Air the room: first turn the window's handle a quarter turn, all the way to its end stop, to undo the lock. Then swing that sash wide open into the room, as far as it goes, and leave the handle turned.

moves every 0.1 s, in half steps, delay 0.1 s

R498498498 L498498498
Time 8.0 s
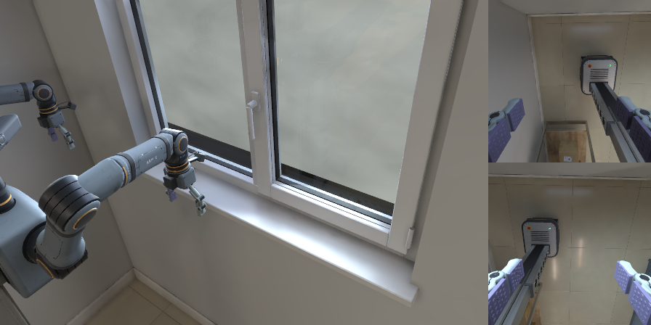C535 R440693470500600500579500439106e400624399 L307693573500600500579500439106e248624518

R498502498 L498502498
R498514498e500514504 L498514498e504514502
R498532498e500532502 L498532498e502532500
R498550498e502550502 L498550498e502548502
R498562498e506556500 L498560498e500556504
R498562498e506556500 L498562498e500556506
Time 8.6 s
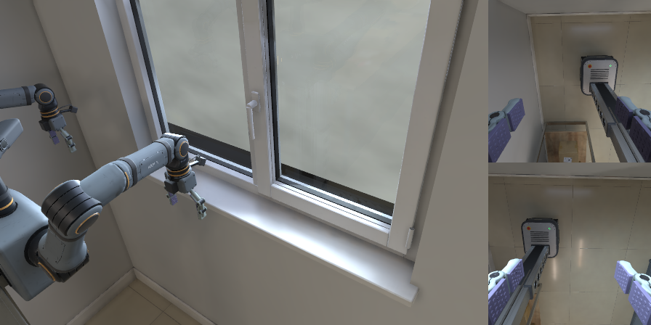C535 R440699470500600500579500439106e401631399 L307700573500600500579500439106e248631518

R498556496e504554500 L498556498e500554504
R498548496e500550502 L498550498e502550500
R498546496e500550502 L498548496e502550500
R498548498e500550504 L498548496e502550500
R498548498e500550504 L498548498e504550500
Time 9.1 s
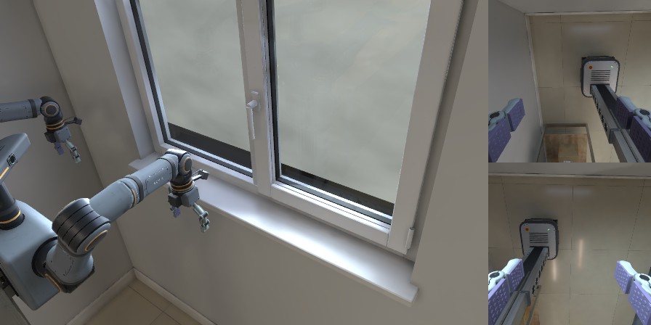C535 R440712470500600500579500439106e401642399 L307712573500600500579500439106e248642519

R498548498e498550504 L498546498e504550500
R498540498e494548506 L498540500e506548496
R498526498e494536506 L498526498e506536494
hold
hold
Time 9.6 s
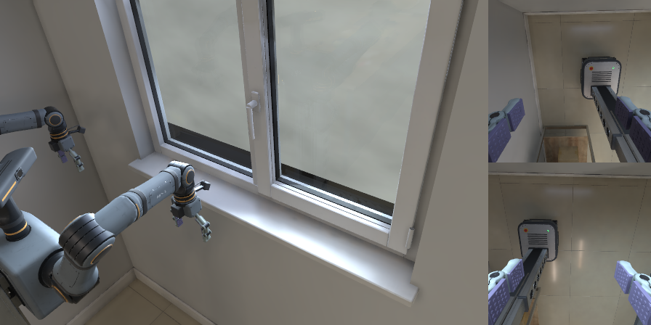C535 R440720470500600500579500439106e400651399 L307721573500600500579500439106e248651518

hold
hold
hold
R512490490508498496500
R525478481516496490500
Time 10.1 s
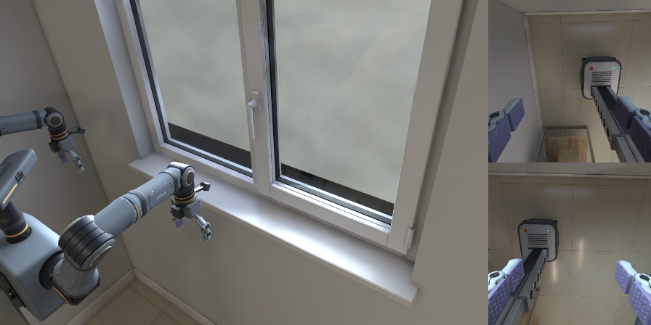C535 R440720470500600500579500439106e401652399 L307721573500600500579500439106e248651518

R541466471526494485500
R551460467533494481500
R559456472535492479500
R563458482537492477500
R562462500537492477500
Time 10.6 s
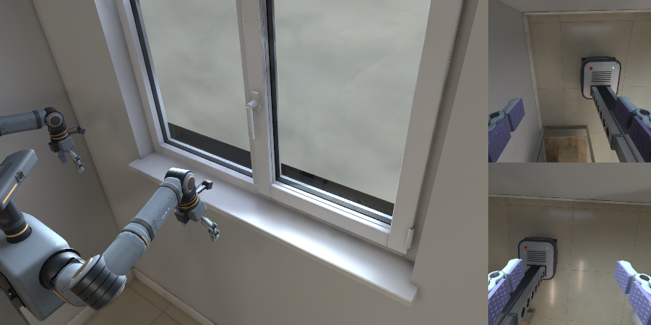C535 R450713464511597521582503443106e411674378 L307721573500600500579500439106e248652518

R560466518539492479500
R559472536539492481500
R557478548540490483500e573648536
R554484564540490485500e557616540
R552488575542490487500e547598545 L496500498
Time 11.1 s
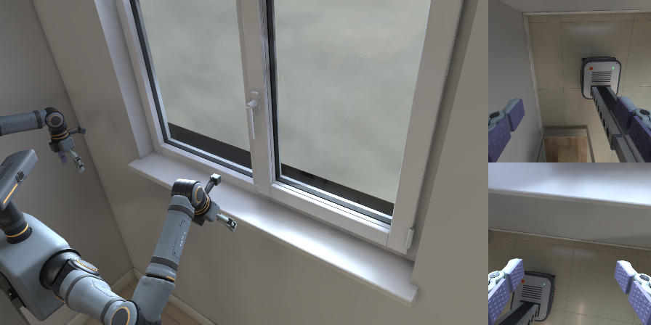C535 R463707470521584550586508450106e426705380 L307721573500600500579500439106e248652518

R554486586542492487500e542596563
R549478591544494487500e547616591
R547460595540498483500e550624633
R543442597537502479500
R537422595529508477500
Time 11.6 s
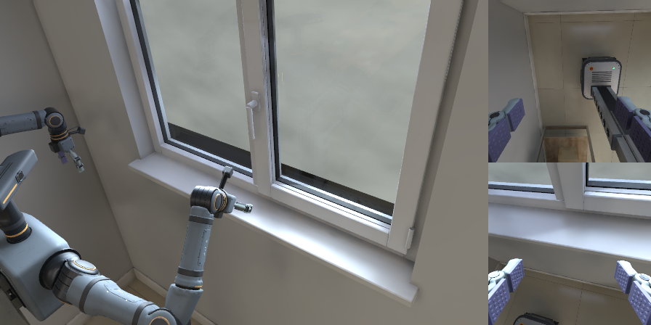C535 R475702488525563574590513458106e435727401 L307721573500600500579500439106e248651518

R526408587523514477500
R516398578517518478500
R506392572513522480500
R500392570509524482500
R496394570506524484500
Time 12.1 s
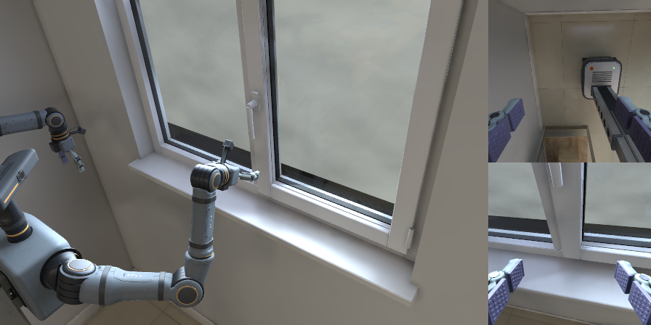C535 R481683507540547578587506451106e437728439 L307721573500600500579500439106e248651518

R498404570502522486500
R502420570502520488500
R512450566500516492500
R522482559
R531506547500506496500
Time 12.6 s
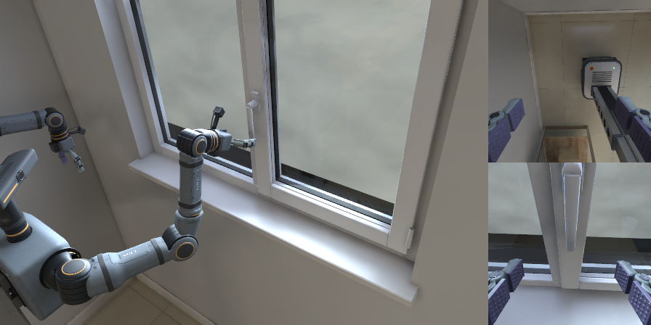C535 R482666522554543572580501440106e428716463 L307721574500600500579500439106e248652518

R531518533
R521516519502502498500
hold
R502502500
hold
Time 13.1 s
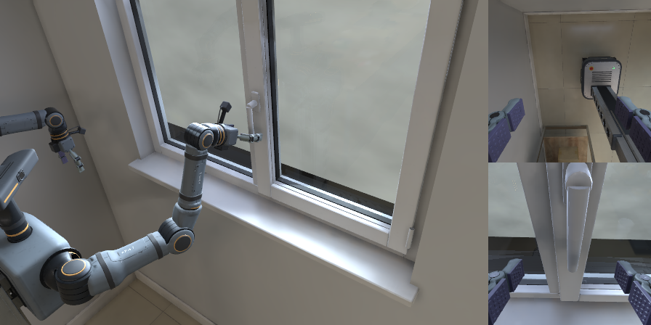C535 R487669529556542571579500438106e427717464 L307721573500600500579500439106e248652518

hold
hold
hold
R500498496
R498496494
hold
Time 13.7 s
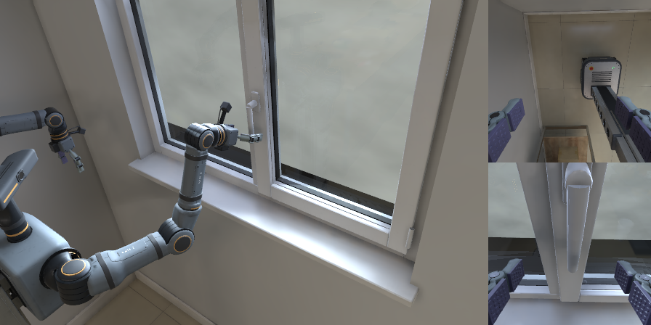C535 R487669529556542571579500438106e427717464 L307721573500600500579500439106e248652518

hold
hold
hold
R508502506500500500460
R516506514500500500460
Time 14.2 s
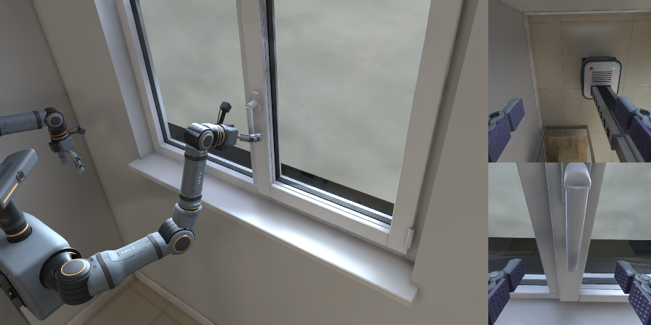C535 R487669529556542571579500438106e427717464 L307721573500600500579500439106e248652518

R521508521500500500460
R519508521500500500460
R514506514500500500460
R508502506500500500460
R502498500500500500460
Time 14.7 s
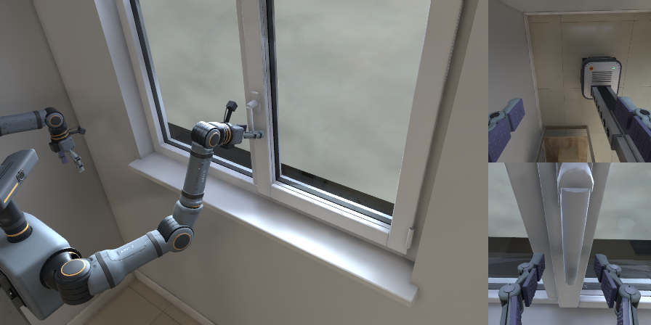C535 R491671533556543571579500438048e427716465 L307721573500600500579500439106e248652518

R500496498502500498460
R498498496502500498466
R500498496500500498500
R502498494494500494500
R510498488488500486500
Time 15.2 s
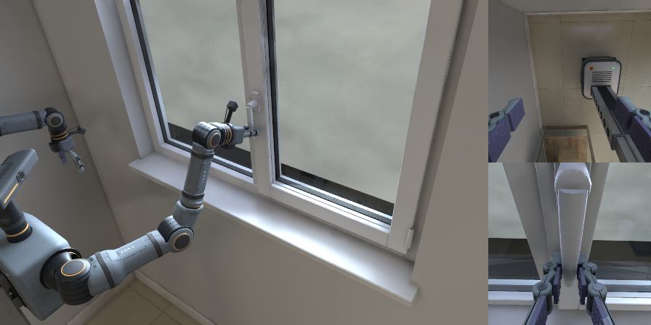C535 R491671533556542571579499439016e427716465 L307721573500600500579500439106e248652518

R519496483481500475500
R529494475475502467500
R537492467471502461500
R547490459469502459500
R557486452469504457500
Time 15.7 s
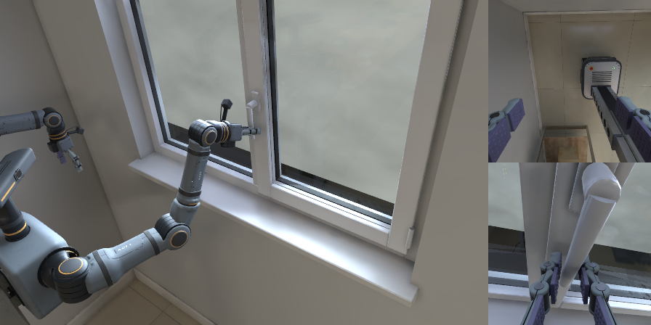C535 R492670533563542566578474443022e426716466 L305722575501600499579499439106e248651517

R564480446471506455500
R562474446471506455500
R555470452471504455500
R547466455471504457500
R541464461471504455500
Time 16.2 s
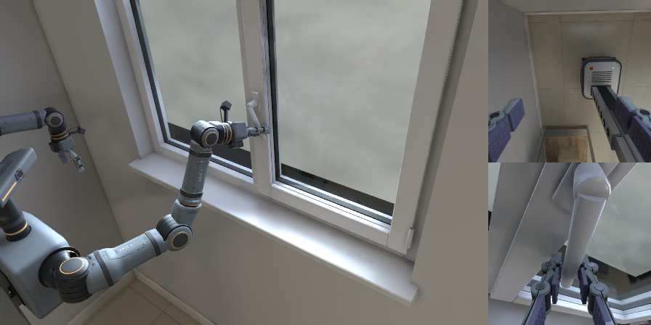C535 R500667526574536557565441452018e427716465 L306721574500600500579500439106e249651517

R539460463471504455500
R537456465473504455500
R535452465473502455500
R531450467473502455500 L504496492
R529448471473502453500
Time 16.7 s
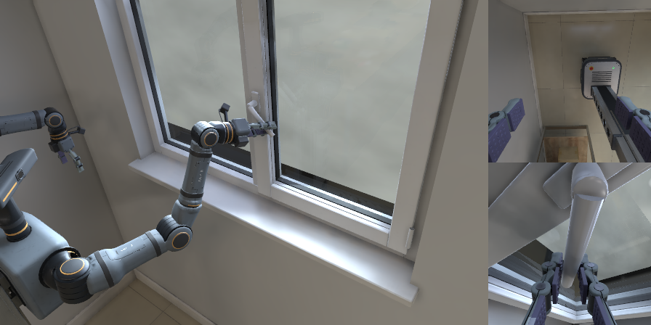C535 R505662522582526550546417468018e426716465 L306721574500600500579500439106e248651517

R525446473473502453500
R521442475473502453500
R519440477473502453500
R515438480473502453500
R513438482473500453500
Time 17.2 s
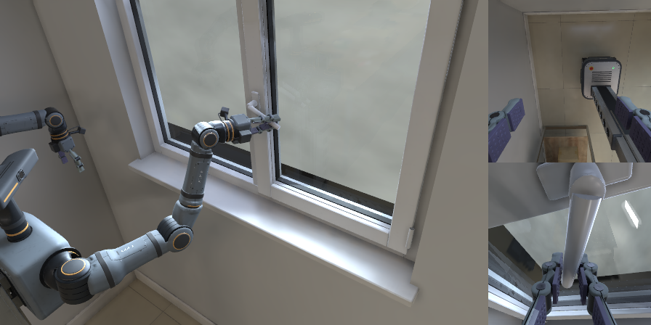C535 R509655520588513546520403488017e426717466 L307721574500600500579500439106e248652518

R508438484473500453500
R504440488473500455500
R502446490479500461500
R500452490485500468500
R500460492491500478500
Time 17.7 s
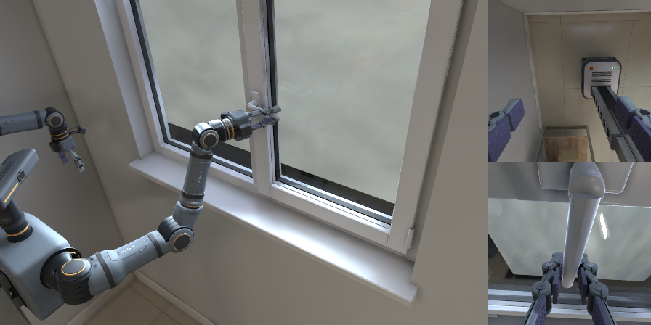C535 R510648519589500545497400506017e426717466 L307721573500600500579500439106e248652518

hold
hold
hold
R498468492498498486500
R496466490496498484500
R491466478498498486500
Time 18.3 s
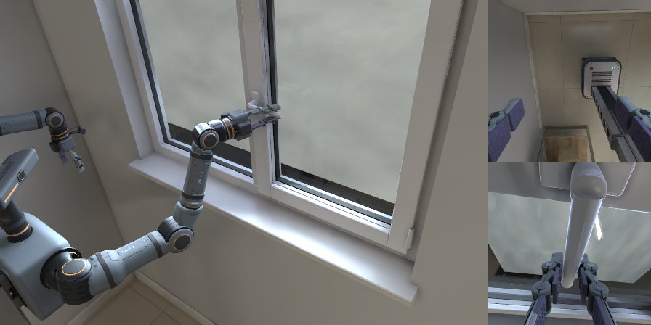C535 R510647519589498545493401509018e426718466 L307721573500600500579500439106e248652518

R481470461504498492500
R470478439510498500500
R458484417516498506500 L490496490
R451488397514500508500
R449490385510500506500
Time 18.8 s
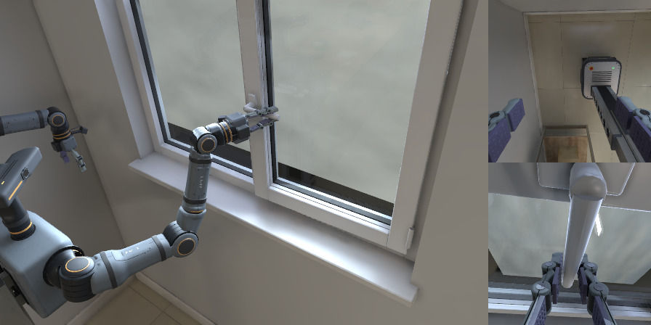C535 R505647512588498547496400504017e430722459 L308722574500600499579500439106e247652517

R455492381504500502500
R463492383502498500500
R471492389
R475492391500498498500
R481492399 L500498498
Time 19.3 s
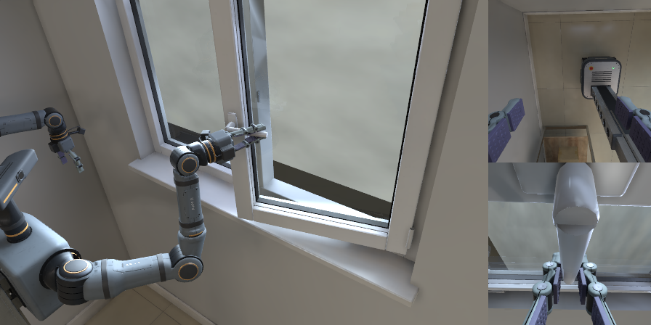C535 R496647488587499549499400500016e438725436 L307721573500600500579500439106e247652518

R487492410500498496500
R490492426
R494492444
R497492466
hold
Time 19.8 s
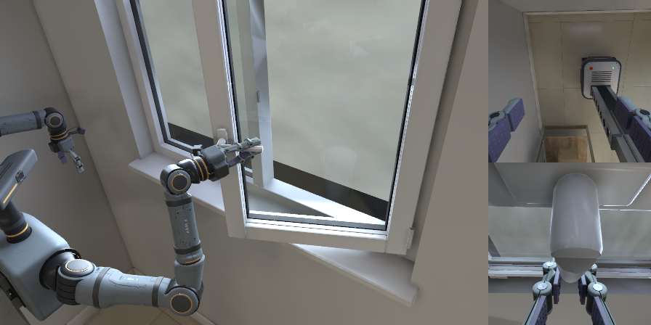C535 R493647472586499550499400500016e439722412 L307721573500600500579500439106e248652518

hold
R502492500
hold
R500492496500500496539
hold
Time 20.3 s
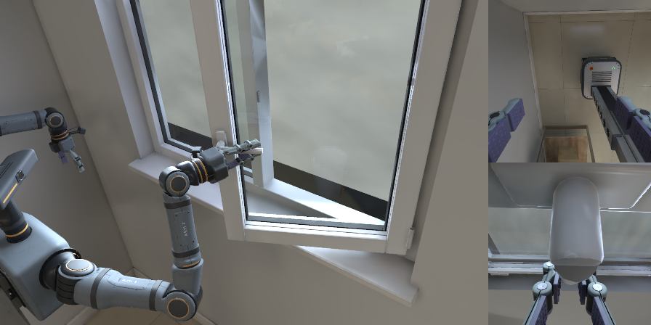C535 R493647471587499550499400500016e439722411 L307721573500600500579500439106e248651518

R500494494
hold
L496498500
hold
R494498498500502500500
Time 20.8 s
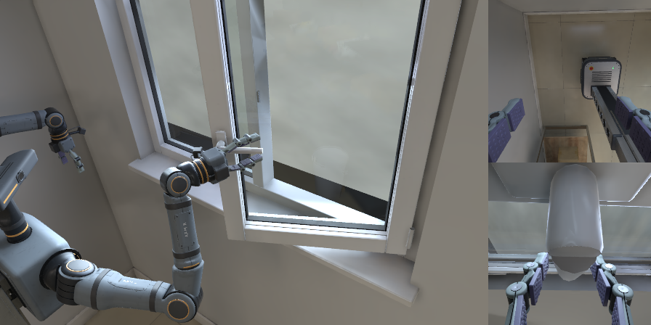C535 R493647471587498550497400500055e438722411 L307721573500600500579500439106e248652518

R484498494500508502500
R470498485500518502500
R449496477500528504500
R433496470502536504500
R425496466502538504500
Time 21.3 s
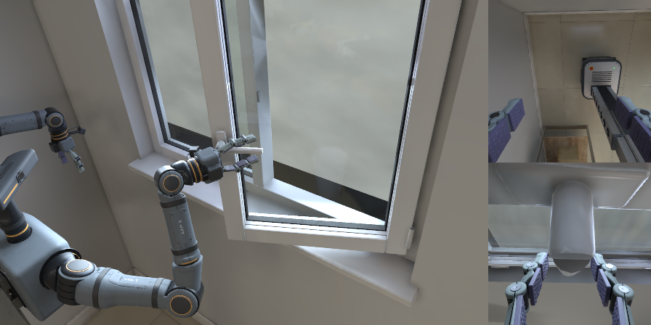C535 R488647468592499540499400501055e439723421 L307721573500600500579500439106e248651518

R425498466502538502500
R429494468502536502500
R433488470502532502500
R439482478504528504500
R440478486504524504500
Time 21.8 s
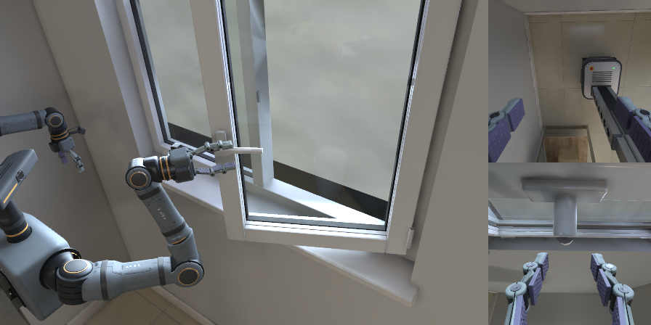C535 R473645462599500516500400499055e435723448 L307721573500600500579500439106e248651518

R442476496506524506500
R444474506506522506500
R445472520504522506500
R445470534502522506500
R446468555502524506500
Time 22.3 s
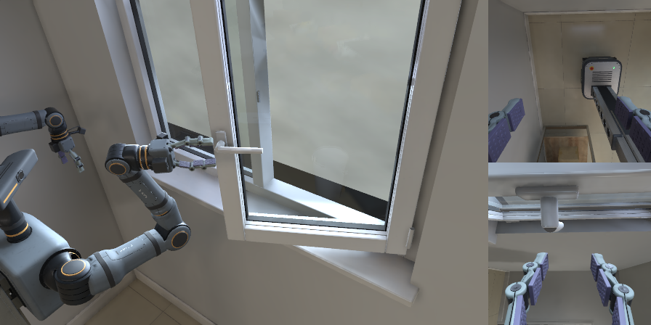C535 R461640463600503501504400495055e417716477 L307721573500600500579500439106e248651518

R446466575500526506500
R453468597498528506500
R459472615496530504500
R476482625494530500500
R494494628492530498500
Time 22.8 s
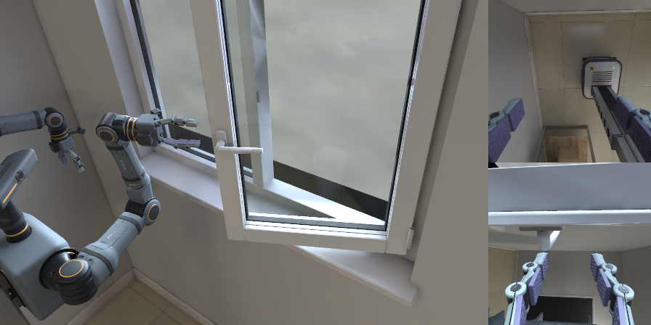C535 R451634483598509481508400495055e392709492 L306721573500600500579500439106e248651518

R517510623490528496500
R533522615490528496500
R549538603488528492500
R562550588488528490500
R580564560486530488500
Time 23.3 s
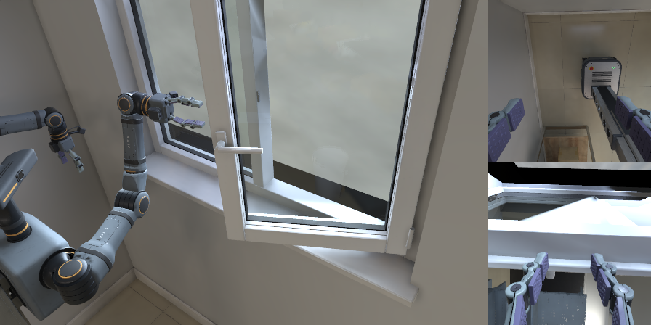C535 R457639511590501456502400502055e390705493 L307721574500600500579500439106e248651518

R593572531486532488500
R596572489488536488500
R587566456492536490500
R558548432496532492500
R524528421500528496500
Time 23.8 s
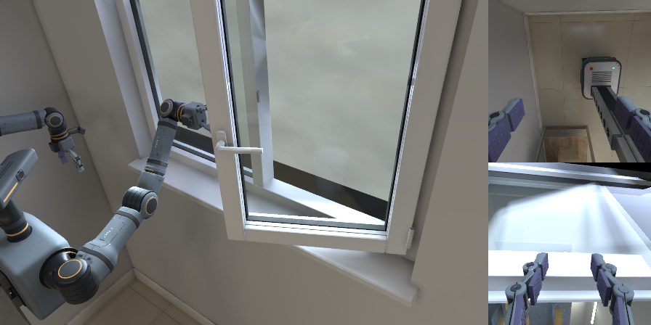C535 R474652512576490436496401510055e400705488 L307721574500600500579500439106e248652518

R492510412504524498500
R475500401506524500500
R471498383510526500500
R472498371512528502500
R476498367512528502500
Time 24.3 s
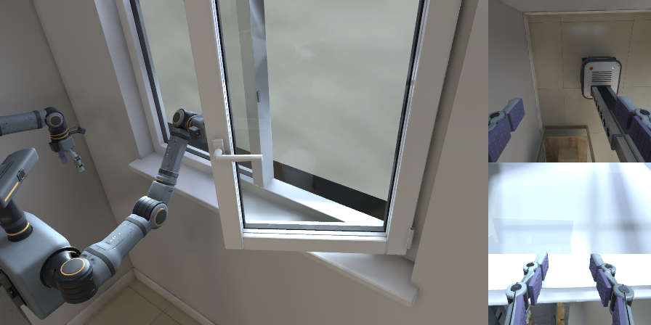C535 R472654493563491423496400508055e405716486 L306721574500600500579500439106e247652518

R480500367510526502500
R484500371510524500500
R488500372508522500500
R494498372508520500500
R500498370508518502500
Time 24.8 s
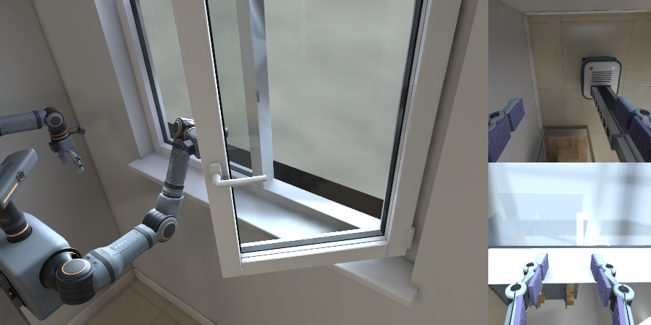C535 R468654465549498413498400501055e413724479 L307721574500600500579500439106e248652518

R506498368508518502500
R510498368506516502500
R516500368506516502500
R520500371506514502500
R526500373506512502500
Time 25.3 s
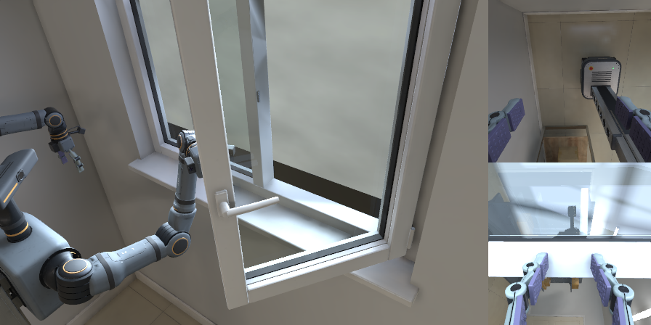C535 R470654438537503407499400497055e427726463 L307721573500600500579500439106e248652518

R531498377504512502500
R535498377504510502500
R539500379504508502500
R543500383504506502500
R545500391502506502500
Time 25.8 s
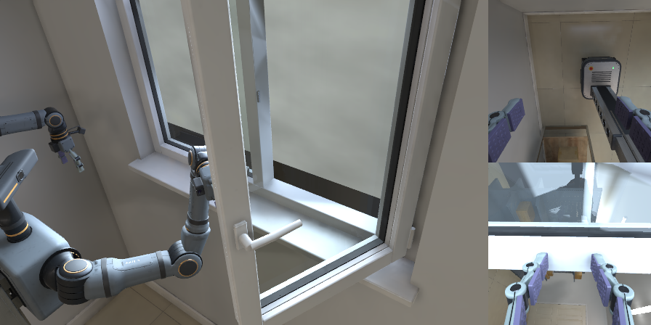C535 R477654412530506405500400494055e437725441 L307721573500600500579500439106e248652518

R543500405
R538500419500502502500
R534498435
R529498449
R523498461
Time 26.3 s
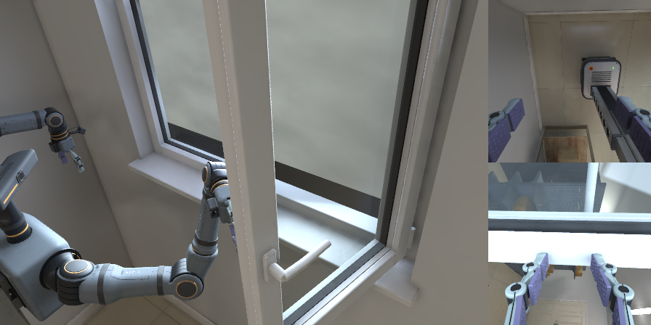C535 R486654393526506404501400494055e439722425 L307721573500600500579500439106e248652518

R519500469
R515498472500500502500
R511498476
R506498484
R506502484
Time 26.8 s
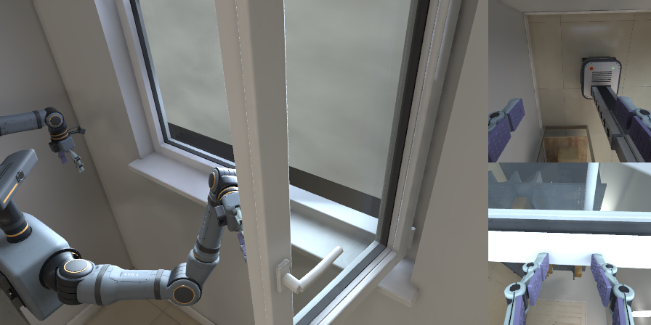C535 R489654388527506404501400494055e440721421 L306721574500600500579500439106e248652518

hold
hold
hold
R500502508502500502540
R493502534504500502540
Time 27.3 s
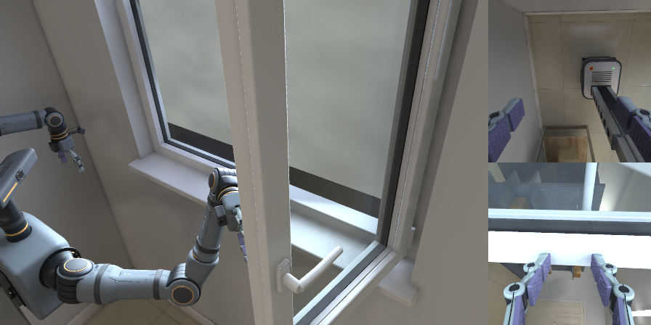C535 R489654388527505404501400495055e440721421 L306721574500600500579500439106e248652518

R482498572504500500540
R471494603502500500540
R463488621500500500540
R459486621498500500533
R465488599 L494500500
